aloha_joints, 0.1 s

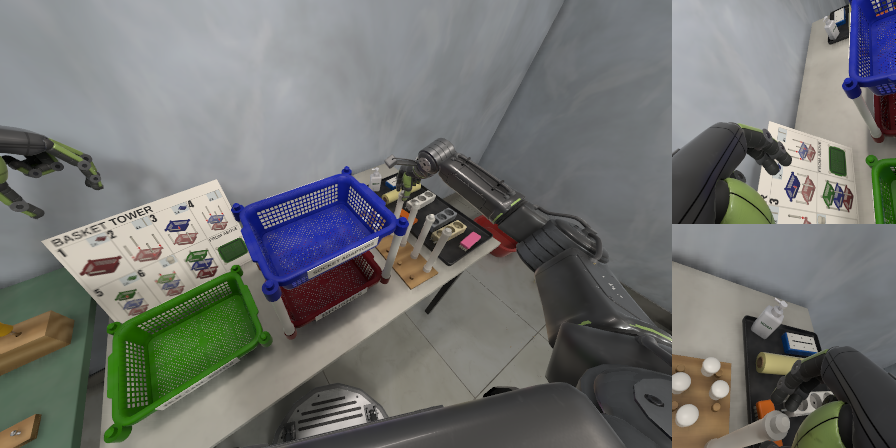R joints 62 44 -55 75 46 -67 36, 640 -336 217, 0 0 -100, 99 -17 0, 33, tips 15 22 124, 24 69 125, 6 72 125, -10 41 66, -21 39 60. L joints 87 73 -53 95 100 -88 -10, 458 373 457, -1 0 -100, -82 57 1, 65, tips 15 -7 124, 24 -87 125, 6 -87 125, -10 -40 66, -22 -39 59. Torso joints 464. Base. Head -10 47. Camera 102 -13 693, 67 -12 -73, -17 -98 0
[1.525, 1.276, -0.929, 1.657, 1.745, -1.542, -0.181, 0.67, 0.015, -0.007, 0.124, 0.024, -0.087, 0.125, 0.006, -0.087, 0.125, -0.010, -0.040, 0.066, -0.022, -0.039, 0.059, 1.081, 0.772, -0.962, 1.305, 0.809, -1.167, 0.620, 0.35, 0.015, 0.022, 0.124, 0.024, 0.069, 0.125, 0.006, 0.072, 0.125, -0.010, 0.041, 0.066, -0.021, 0.039, 0.060, 0.464, 0.000, 0.000, 0.000, -0.175, 0.820]

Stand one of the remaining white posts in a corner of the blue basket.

[1.523, 1.277, -0.930, 1.658, 1.745, -1.540, -0.181, 0.67, 0.015, -0.007, 0.124, 0.025, -0.087, 0.125, 0.006, -0.087, 0.125, -0.010, -0.040, 0.066, -0.021, -0.039, 0.059, 1.061, 0.769, -0.989, 1.287, 0.800, -1.118, 0.636, 0.27, 0.015, 0.026, 0.124, 0.024, 0.064, 0.125, 0.006, 0.068, 0.125, -0.010, 0.041, 0.066, -0.021, 0.039, 0.060, 0.465, 0.000, 0.000, 0.000, -0.175, 0.820]
